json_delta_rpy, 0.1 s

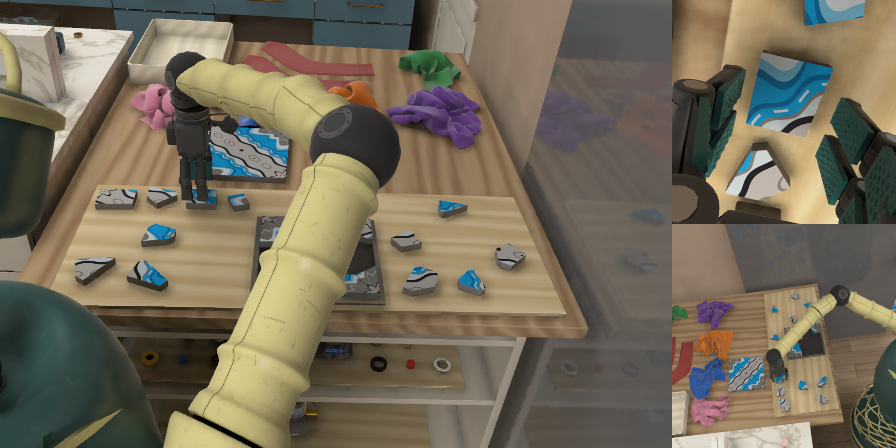R 630 374 877, -1 0 -100, -75 -66 1, 64. Base. Camera -63 -492 1615, 64 47 -60, 63 -77 6

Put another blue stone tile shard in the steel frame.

{"arm": {"position": {"x": -0.7, "y": 0.3, "z": -6.2}}}
